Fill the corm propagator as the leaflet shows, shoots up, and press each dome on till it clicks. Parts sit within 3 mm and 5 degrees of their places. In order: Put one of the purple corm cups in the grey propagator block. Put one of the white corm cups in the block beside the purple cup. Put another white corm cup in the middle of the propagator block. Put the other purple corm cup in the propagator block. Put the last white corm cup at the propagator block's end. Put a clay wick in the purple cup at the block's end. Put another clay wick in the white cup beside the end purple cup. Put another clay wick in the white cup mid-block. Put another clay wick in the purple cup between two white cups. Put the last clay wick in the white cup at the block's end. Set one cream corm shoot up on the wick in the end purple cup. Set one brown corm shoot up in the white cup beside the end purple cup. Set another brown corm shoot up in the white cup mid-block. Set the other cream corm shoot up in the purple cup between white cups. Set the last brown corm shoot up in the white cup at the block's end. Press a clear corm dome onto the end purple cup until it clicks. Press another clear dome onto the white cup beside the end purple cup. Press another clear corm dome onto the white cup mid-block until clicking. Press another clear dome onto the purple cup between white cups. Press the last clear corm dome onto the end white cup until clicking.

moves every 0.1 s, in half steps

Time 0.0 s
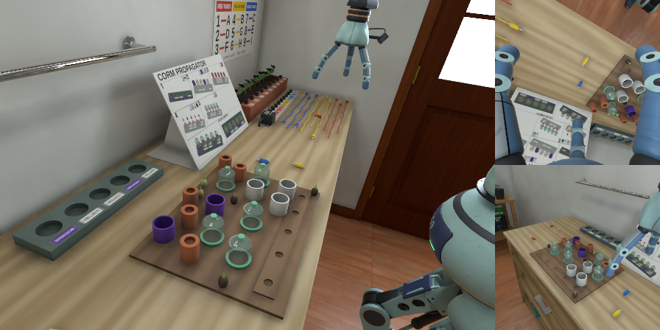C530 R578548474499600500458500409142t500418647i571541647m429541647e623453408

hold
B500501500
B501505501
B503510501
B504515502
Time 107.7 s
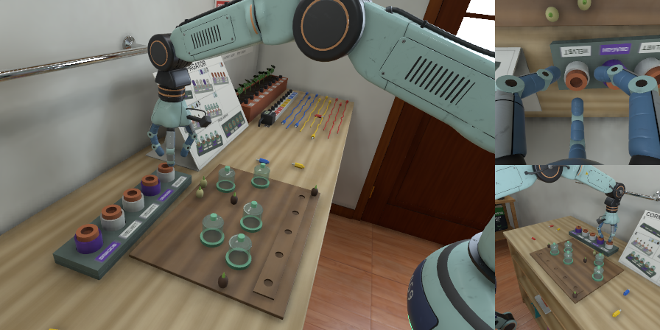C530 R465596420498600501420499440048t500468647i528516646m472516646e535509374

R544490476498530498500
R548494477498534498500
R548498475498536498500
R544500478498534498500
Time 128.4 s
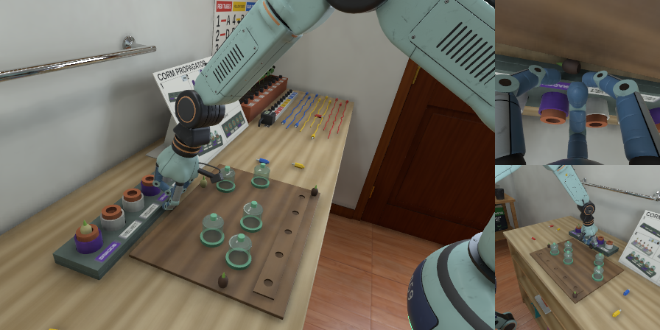C530 R465613396469595506443486419029t500469640i513508647m519489605e538492364

R500510500498500500500t500501499m500500497
R500510500m500500497
R500510500t500501499
R500512500t500501499m500500497
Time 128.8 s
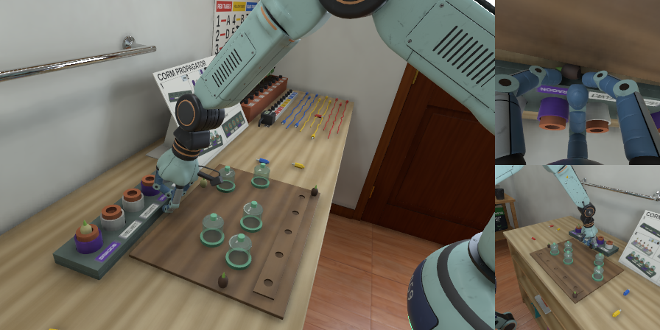C530 R465615396469595505443486419029t500470639i513508647m519489602e537494365

R500512500t500501499
R500508500t500501499m500500497
Rt500501499
Rm500500497
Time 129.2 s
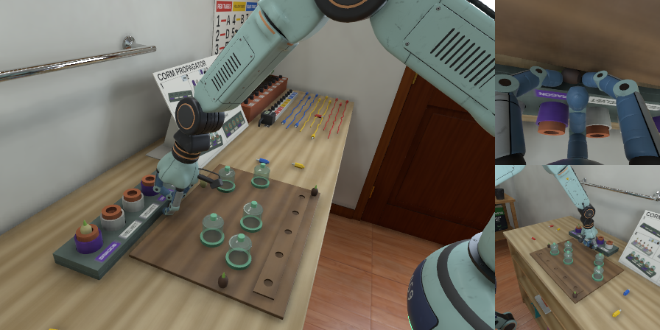C530 R465617396469595505443486419027t500471638i513508647m518490599e537495365

hold
Rm500500498
Rm500500498
hold
R500500500496500501500
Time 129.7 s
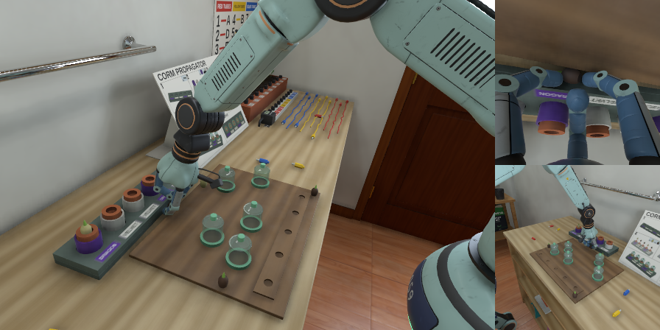C530 R465617396469595505443485419027t500472638i513508647m518490596e537495365

R502502500492500501500
R502502502490500502500
R500502502490500502500
R499502504490500502500
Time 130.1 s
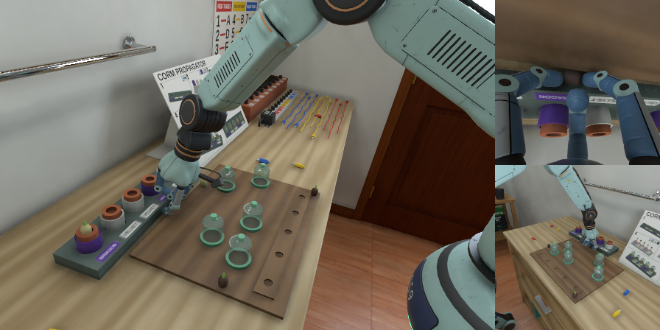C530 R465617396467594498443479420027t500472637i513508647m518490596e537496367

R502502502490500502500
R502502502490500502500
R502502502491500503500
R500500502493500503500
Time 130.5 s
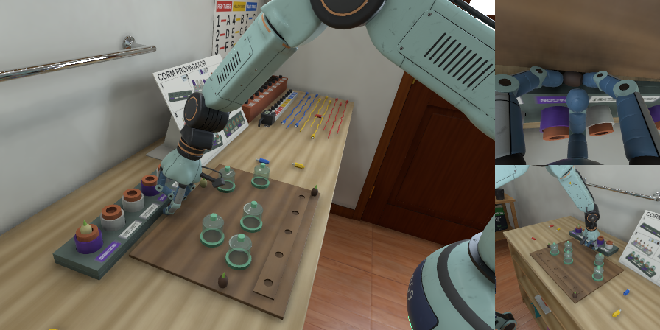C530 R465618397465593492444472422027t500472637i513508647m518490596e538497370

hold
Rt500500499
hold
Rt500507498
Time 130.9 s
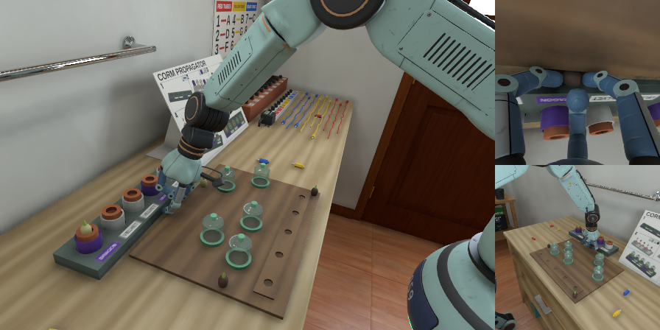C530 R465618397465593491444471422027t500472637i513508647m518490596e538497370

Rt500505500
Rt500504501
Rt500504501i499498500
Rt500505500i498497499
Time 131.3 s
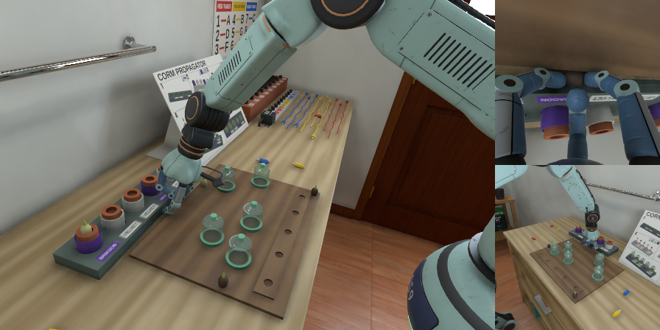C530 R465617397465593491444471422025t500476638i514509647m518490596e538497370

Ri497495498
Ri497494497
Ri497493497
hold
hold
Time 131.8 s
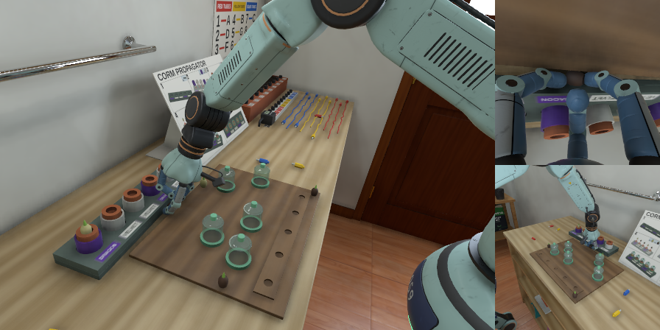C530 R465617397465593491444472422025t500476638i514509647m518490596e538497370

R500490498
R502478498
R507472497
R513474496
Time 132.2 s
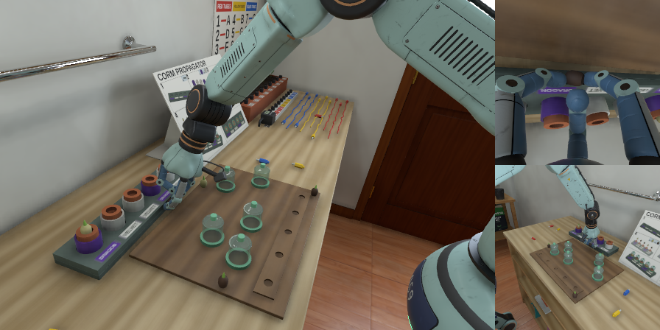C530 R466613396465593491444471422025t500476639i514508647m518490596e540494369

R515478496
R515482496
R510488498
hold
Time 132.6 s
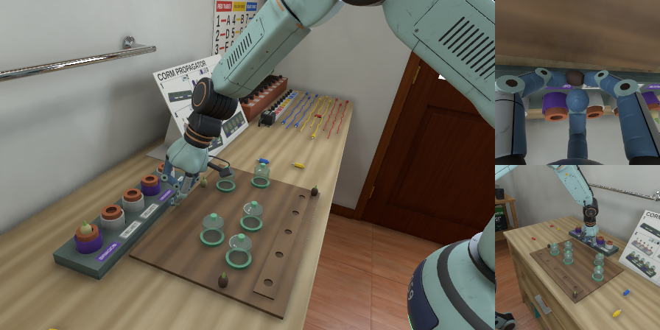C530 R469610395465593491444471422025t500476639i514508647m518490596e542490368

R500500500
hold
R502500498500500498500
R514500500500500490500
R530500503499500480500
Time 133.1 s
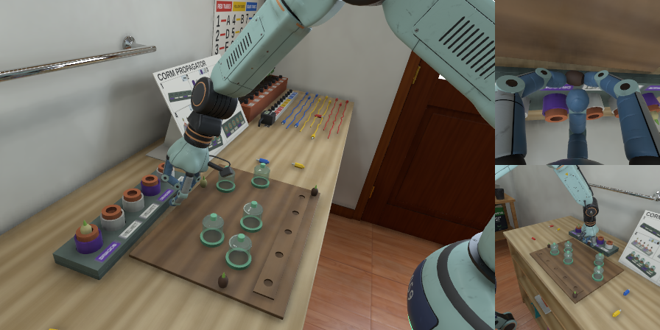C530 R470610395468594491443473422025t500476639i514508647m518490596e542490368

R544502505500502474500
R552502504500502474500
R552508502500500474500
R550512504500500476500
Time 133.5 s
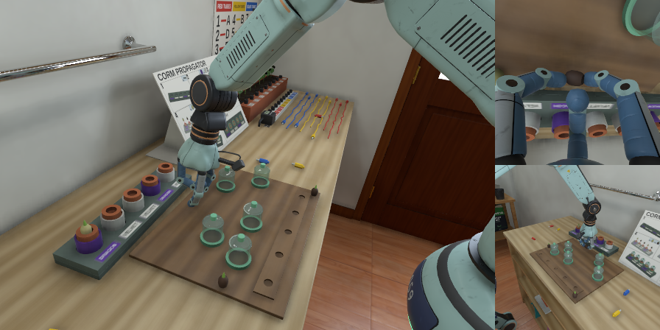C530 R479610396483598491439482423025t500476639i514508647m518490596e542489368

R534518503500500484500
R516520500501500492500
R506514499
R500506500
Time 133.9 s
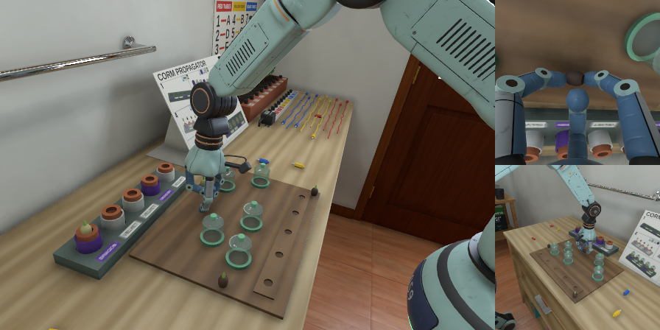C530 R486614396493599491437489423025t500476639i514508647m518490596e542491369

hold
R500500500
hold
R500504500
R500508500
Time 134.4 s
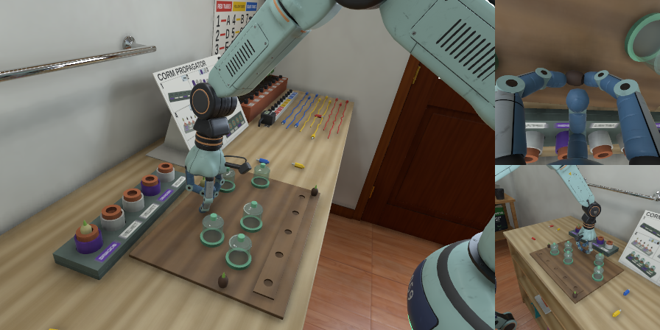C530 R486615396493599491437489423025t500476639i514508647m518490596e541491369

R500512500
R500510500
hold
R500500500
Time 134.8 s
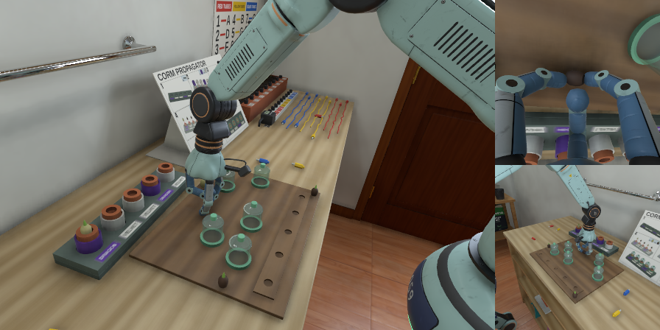C530 R486616396493599491437489423025t500476638i515509647m518490596e541492369

hold
hold
hold
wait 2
Rt500493501i498498499m498501505
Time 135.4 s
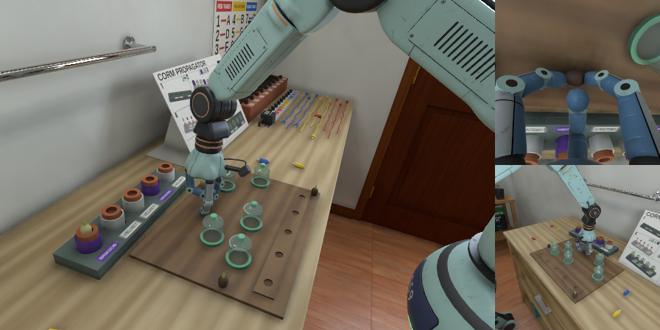C530 R486616396493599491437489423025t500476639i515509647m518490596e541492369

Rt500494501i497498499
Rt500496500
Rt500496499i498498500m499500503
Rt500496500i500500501
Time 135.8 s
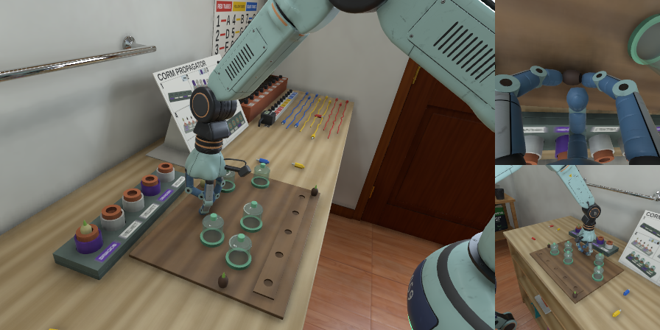C530 R486616396493599491437489423026t500470639i512507646m517490601e541492369

Rt500495500m500500502
Rt500495500i501501500m500500502
Rm500500502
Rm500500502
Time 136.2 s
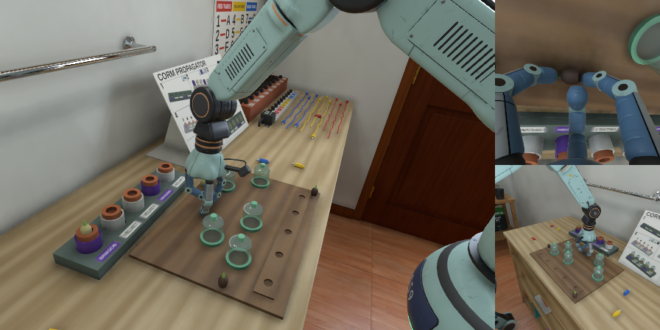C530 R486616396493599491437489423030t500464639i513507647m517490603e541492369

Rm500500502
Rm500500502
Rm500500502
Rt500486506i514508500m486508523
R500496500t500478508i516509500m454527541
R500494500t500480506i514508500
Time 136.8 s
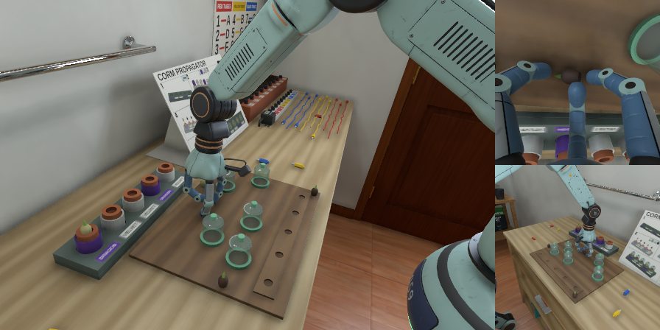C530 R486616396493599491437489423035t500453644i522513647m504497627e541492369

R500492500t500486503
R500492500t500491501
R500488500t500495500
R500484500t500499500
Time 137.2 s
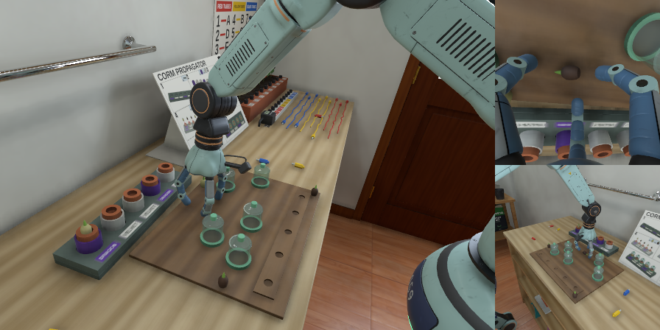C530 R486614396493599491437489423070t500438647i529517647m471517646e542490369

R500480500500498500500t500505500
R500478502500494498500t500511500
R502476502502488498500t500514500
R502476500502484498500t500513500
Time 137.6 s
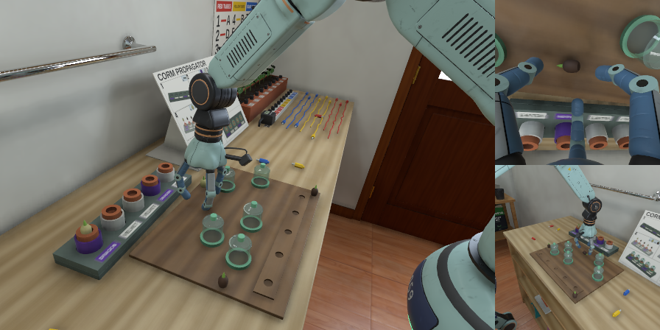C530 R486609397494599492441490420064t500448647i529517647m471517646e543488368

R502474500502484498500t500512500
R501474504504484499500t500512500
R503476505504484499500t500501499i498499499m501499500
R504478503502484498500t500503499i494497498m506497499
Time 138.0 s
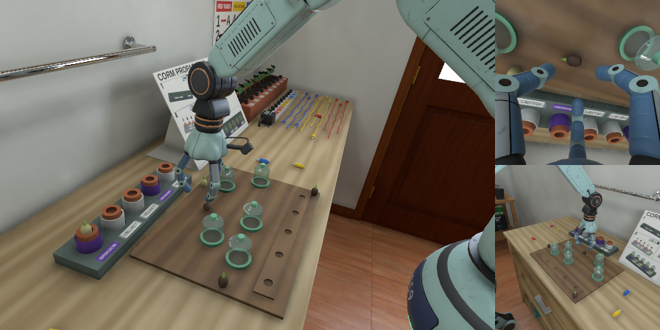C530 R486604397496600493450492414055t500461647i529517647m471517646e545485366

R503480505502482498500t500502500i499500500m501500500
R503482505504482499500t500507499i496498499m504498499
R503484505504484499500t500509498i494496498m506496498
R503486505504484499500t500501500i502501500m498501500
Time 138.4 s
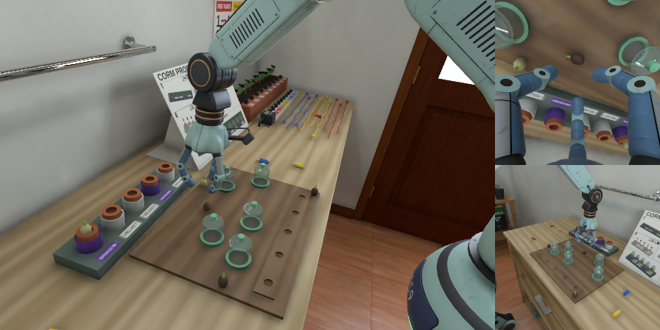C530 R487600398498600496463495407044t500466646i524514645m476514645e546482365

R503488505504484499500t500500501i505503501m495503501
R503490505502484498500
R504492503502484498500
R504494503504482499500i502501501
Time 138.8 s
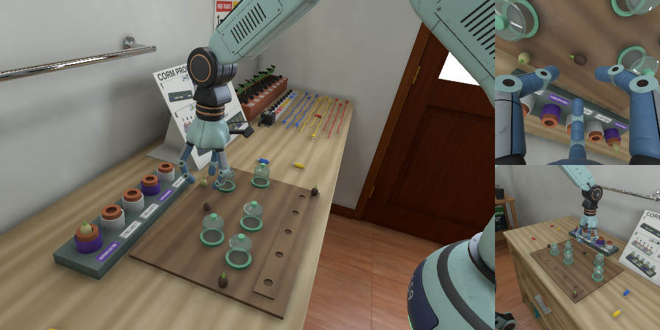C530 R488597399499600498474498403051t500466646i528517646m471517646e547481365

R502494502504482499500
R502496502502484498500
hold
R500500500502496500500
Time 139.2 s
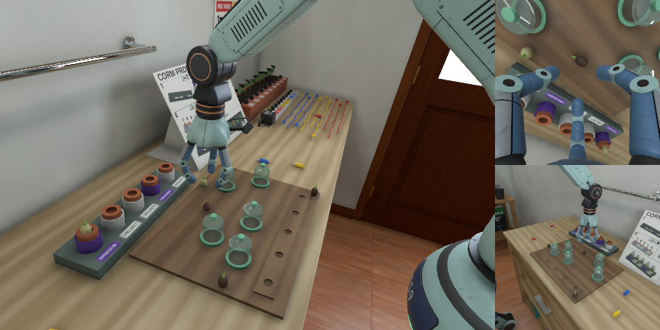C530 R489596399500600500485500401052t500466646i530517647m471517646e547481364

hold
R500498500500500500500
hold
hold
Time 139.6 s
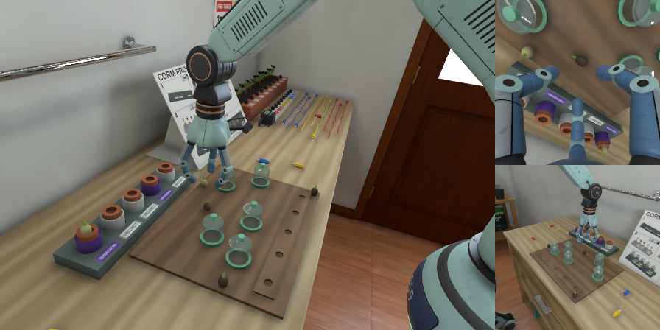C530 R489596399500600500485500401052t500466646i530517647m471517646e547480364

R502516500500494500500
R502532502500486500500
R502542502500482500500
R502544502500480500500
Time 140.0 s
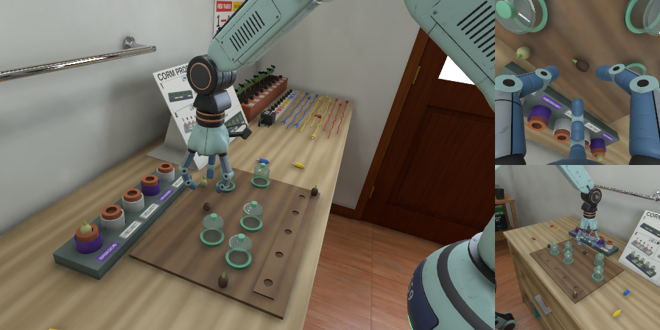C530 R489602400500600500493500400052t500466646i530517647m471517646e545483365

R502544500500480500500
R502544500500484500500
R502540500500490502500
R502536500
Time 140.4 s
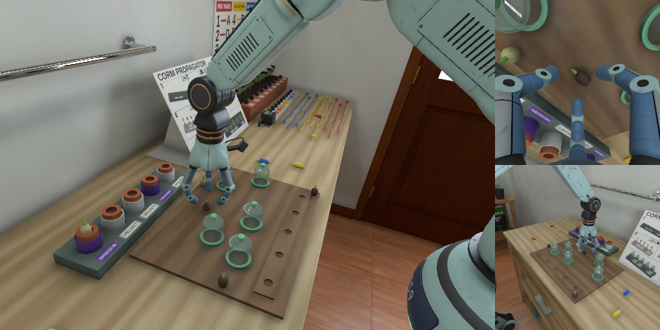C530 R489611400500600500505500400052t500466646i530517647m471517646e542488367

R500528500
R500522500
hold
R500502500
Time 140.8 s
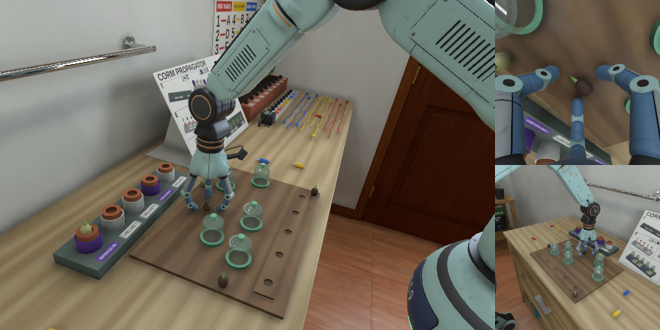C530 R489616400500600500506500400052t500466646i530517647m471517646e541491368

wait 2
Ri498498501m502498501
hold
Ri498499501
Ri497499501m503499501
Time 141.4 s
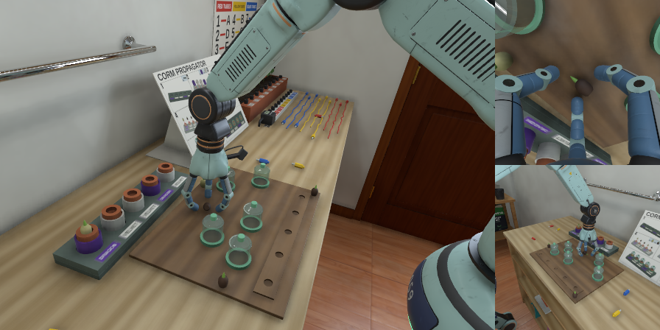C530 R489616400500600500505500400049t500466646i528516648m473515647e541491368

Rm503499501
Ri497499501
Ri498498501m502498501
Ri498498501m502498501
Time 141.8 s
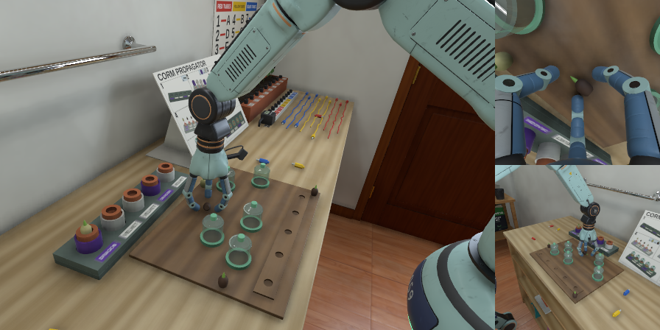C530 R489616400500600500505500400045t500466646i525515649m475514648e541491368

Ri497498500m502498500
Ri496498500m503499501
Ri496498499m503499500
Ri496498499m503499500
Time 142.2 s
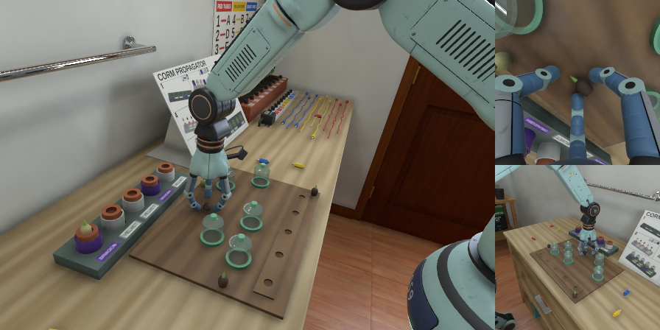C530 R489616400500600500505500400040t500466646i521512649m478513649e541491368

Ri496498499m504498499
Rm504498499
Ri496498499m504498499
Rm504498499
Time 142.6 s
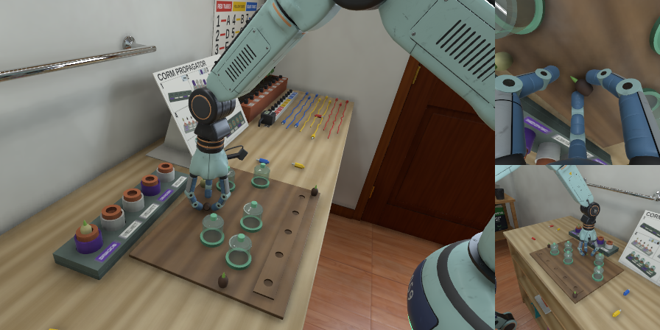C530 R489616400500600500505500400034t500466646i517510648m482510648e541491368

Ri497498499m504498499
Ri497498499m503498499
Ri497498500m503498500
Ri497499500
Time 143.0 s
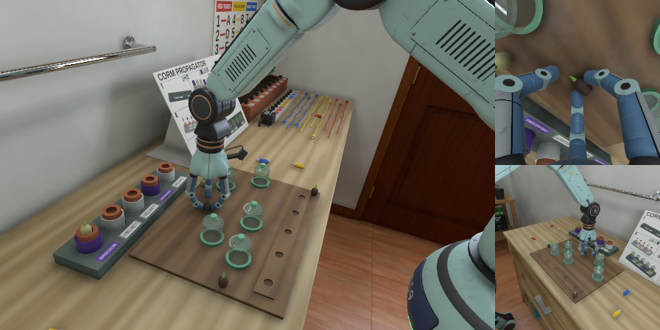C530 R489616400500600500505500400031t500466646i516508648m484509648e541491368

hold
Ri498500500
hold
R500502500
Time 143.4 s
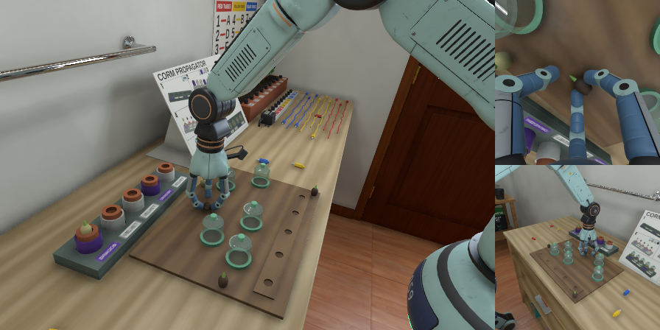C530 R489616400500600500505500400031t500466646i516508649m484508649e541491368

R501504496
R499506494
R499506492
R501506490i498501500
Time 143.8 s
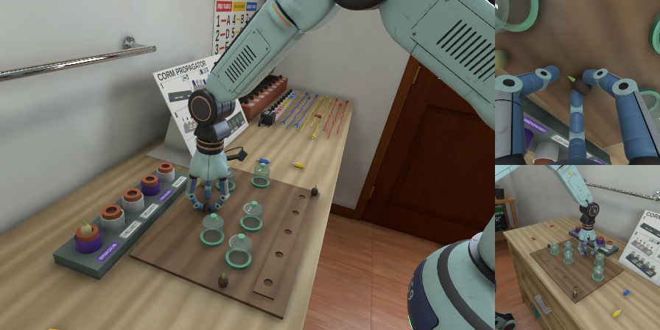C530 R489616399499600500505500400029t500466646i516506648m485507648e541491368

R501504492i499502500m501501500
Ri500503501
hold
Rm500502501
